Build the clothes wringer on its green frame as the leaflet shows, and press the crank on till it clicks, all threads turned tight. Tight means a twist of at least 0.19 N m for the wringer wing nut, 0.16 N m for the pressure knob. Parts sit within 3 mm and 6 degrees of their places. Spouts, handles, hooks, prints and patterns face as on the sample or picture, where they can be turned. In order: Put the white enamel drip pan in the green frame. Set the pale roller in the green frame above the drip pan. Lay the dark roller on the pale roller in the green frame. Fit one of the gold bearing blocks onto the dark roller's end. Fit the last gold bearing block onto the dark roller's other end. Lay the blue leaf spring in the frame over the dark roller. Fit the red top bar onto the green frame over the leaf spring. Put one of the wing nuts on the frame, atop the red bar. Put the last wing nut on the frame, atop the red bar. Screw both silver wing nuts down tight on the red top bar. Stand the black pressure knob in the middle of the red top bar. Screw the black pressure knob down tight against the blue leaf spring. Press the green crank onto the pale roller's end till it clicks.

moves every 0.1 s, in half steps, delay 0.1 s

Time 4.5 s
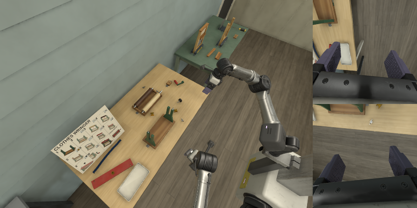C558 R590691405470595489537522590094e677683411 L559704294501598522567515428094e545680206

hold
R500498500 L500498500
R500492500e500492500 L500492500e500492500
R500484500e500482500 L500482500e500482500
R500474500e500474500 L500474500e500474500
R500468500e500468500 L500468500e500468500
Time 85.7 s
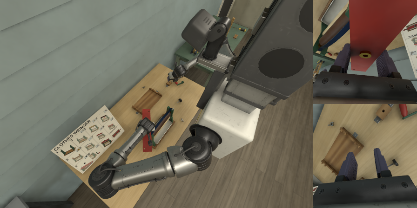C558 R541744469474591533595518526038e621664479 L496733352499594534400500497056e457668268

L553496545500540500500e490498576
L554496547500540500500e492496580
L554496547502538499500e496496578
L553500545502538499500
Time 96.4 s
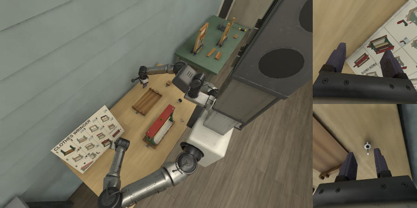C558 R481786485500600500443500582038e557715468 L440774329461591516408460502074e461700247

R501506502500504500500 L500502500
R500512504502508499500
R499522505502512499500
R499528505500514500500
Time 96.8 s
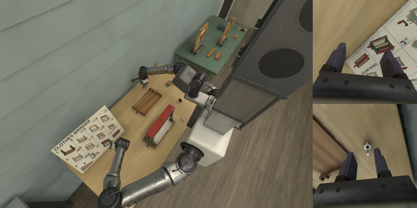C558 R481787485500600500445500584038e556715468 L440775329461591516408460502074e461700247

R499536505500514500500
R499540505500512500500
R499536503
R500530500500502500462
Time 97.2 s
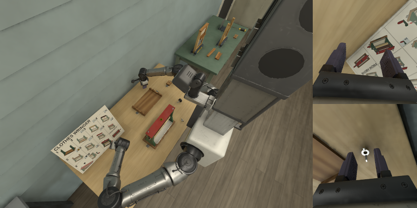C558 R481794486500600500453500588038e554719465 L440775329461591516408460502074e461700247

R500520500
R500514500
R500508500
hold
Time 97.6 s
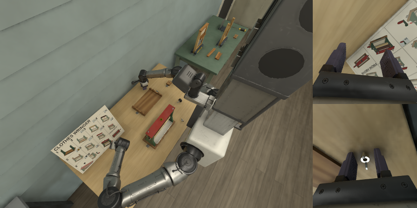C558 R481799486500600500454500589036e553722463 L440775329461591516408460502074e461700247

hold
hold
hold
hold
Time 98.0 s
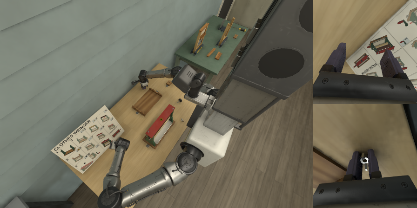C558 R481799487500600500454500589016e553722463 L440775329461591516408460502074e461700247

R500498500 L500498500
R500492500e499490498 L500492500e500490500
R500480500e499480498 L500480500e500480500
R500470500e499470498 L500470500e500470500
R500462500e500462500 L500462500e500462500
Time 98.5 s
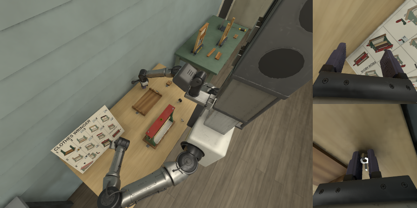C558 R481796486500600500454500589016e553720463 L440772329461591516408460502074e461698247

R500452500e501454502 L500454500e500454500
R498444501e502448503 L500446500e500450500
R498442501e502446503 L500442500e501450497
R500450500e501452502 L500450500e500452500
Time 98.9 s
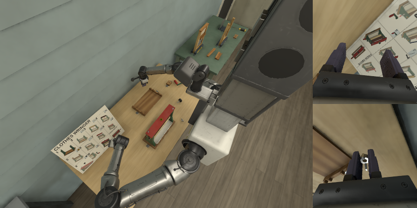C558 R481786487500600500454500589016e553711463 L440762329461591516408460502074e461689247

R502454499e501454502 L500454500e500454500
R502458499e500458500 L500458500e500456500
R500456500e499456498 L500456500e500456500
R500456500e499454498 L500456500e500454500
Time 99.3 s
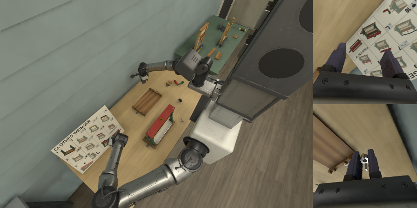C558 R481776486500600500454500589016e553701464 L440752329461591516408460502074e461680247

R500452500e500450500 L500452500e500452500
R500450500e500452500 L500450500e500452500
R500452500e500452500 L500452500e500452500
R500454500e499454498 L500454500e498452501
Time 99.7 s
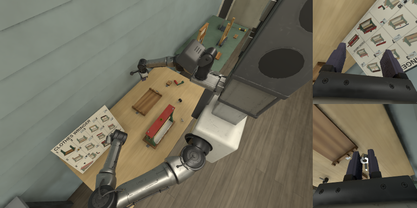C558 R481766486500600500454500589016e553691464 L440742329461591516408460502074e461670247

R500452500e500452500 L500452500e500452500
R500452500e500452500 L500452500e500452500
R500454500e500452500 L500454500e500454500
R500454500e499454498 L500456500e498454501
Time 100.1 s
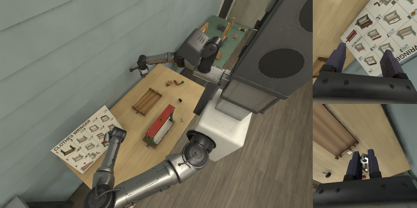C558 R481756486500600500454500589016e553681464 L440732329461591516408460502074e461660247

R500452500e500454500 L500454500e500454500
R500452500e500452500 L500452500e500452500
R500454500e499452498 L500452500e500452500
R500458500e496456498 L500458500e499454503
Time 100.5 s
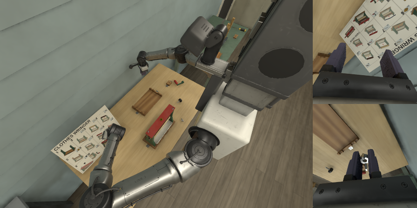C558 R481747486500600500454500589016e553672464 L440722329461591516408460502074e461650247

R500468500e494462494 L500468500e498460504
R500478500e498474497 L500478500e499472503
R500488500e497488499 L500488500
hold
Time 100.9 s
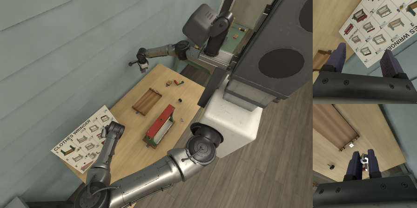C558 R481741487500600500454500589016e552664463 L440716329461591516408460502074e461642247

hold
R499498498
R501498490500496500500
R502498480500492500500
R505498462500486500500
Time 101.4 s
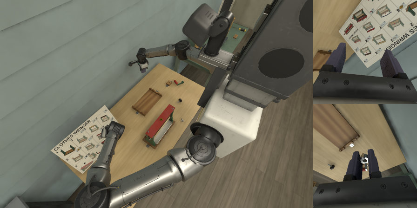C558 R481740486500600500453500588016e553663463 L440716329461591516408460502074e461642247

R506496445500480500500
R510496424500474500500
R511494407500468500500
R511494395500464500500
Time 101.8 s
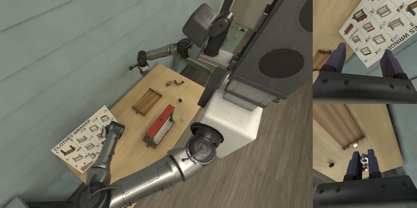C558 R482740475500600501442500581016e556662466 L440716329461591516408460502074e461642247

R512494392499462498500
R512494392497462499500
R513494391498462501500
R513494391500462500500
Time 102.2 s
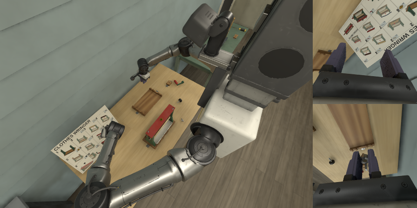C558 R485739453500600501422500563016e558660468 L440716329461591516408460502074e461642247

R510494390500462500500
R510494390499462498500
R512496392499462498500
R512496392500462500500e464496475
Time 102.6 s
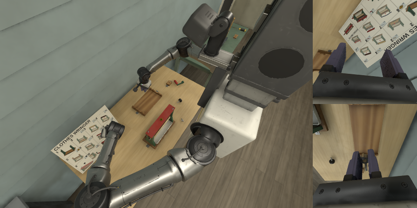C558 R487738430500600501408500540016e554660465 L440716329461591516408460502074e461642247

R512494392500462500500
R512492392500462500500
R513494391500462500500
R513496391498462501500
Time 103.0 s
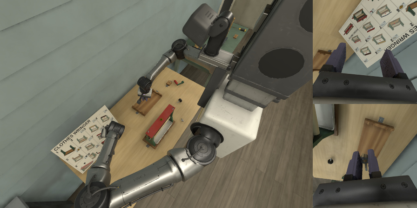C558 R490737408500600501401500513016e545660459 L440716329461591516408460502074e461642247

R513496391497462499500
R512494392499462498500
R512494392500462500500
R513494391500462500500
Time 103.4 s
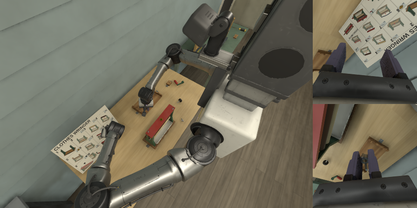C558 R492736386500600500401500486016e536661449 L440716329461591516408460502074e461642247

R513496391500462500500
R511496395500464500500
R511500402500466500500
R509508419498472501500
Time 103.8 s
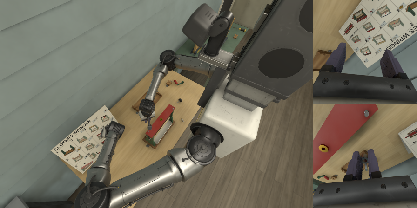C558 R495735364500600501408500460016e526663434 L440716329461591516408460502074e461642247

R507516435498478501500
R506520459500484500500 L500500500
R504520476500490500500
R501518490
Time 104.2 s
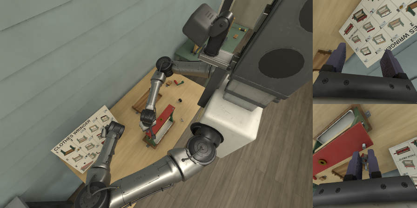C558 R497737350499600500417500445016e521666423 L440716329461591516408460502074e461642247

R501514497
hold
hold
hold
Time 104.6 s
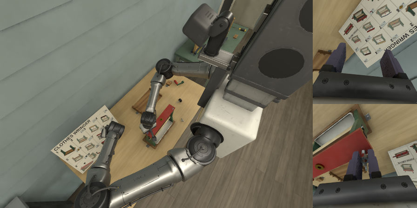C558 R497740348499600500418500443016e521668422 L440716329461591516408460502074e461642247

hold
R500502500
hold
R501506502501500497500
R501508502
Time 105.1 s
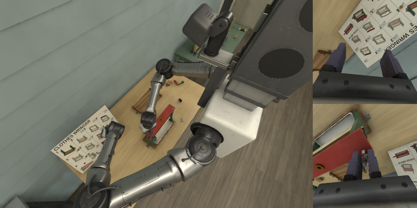C558 R497741349499600500418500443016e521668422 L440716329461591516408460502074e461642247

R503510501
R503508501
R500508500
R500506500
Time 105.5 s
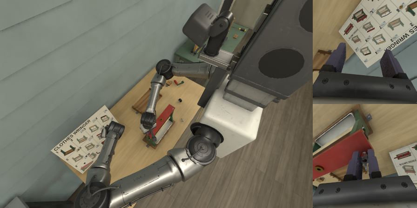C558 R497743349501600500418501443016e522669421 L440716329461591516408460502074e461642247

hold
hold
R498502501
R498500504
R497500502
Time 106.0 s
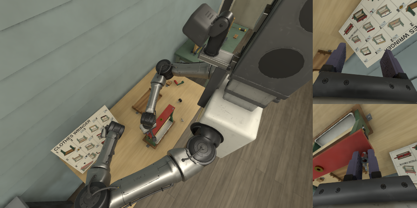C558 R497743349501600500418501443016e522669421 L440716329461591516408460502074e461642247

R497500499
R498500497
R500500496
R501500495
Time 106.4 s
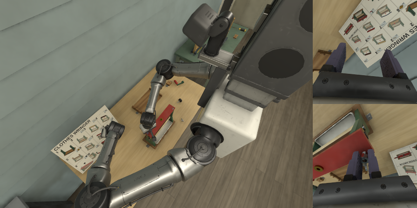C558 R497743349501600500417501444016e522669421 L440716329461591516408460502074e461642247

hold
R503500498
hold
R504500502
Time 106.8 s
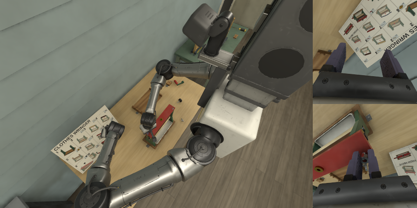C558 R497743348501600500418501443016e522669421 L440716329461591516408460502074e461642247

R502502503
R499502505
hold
R496502505
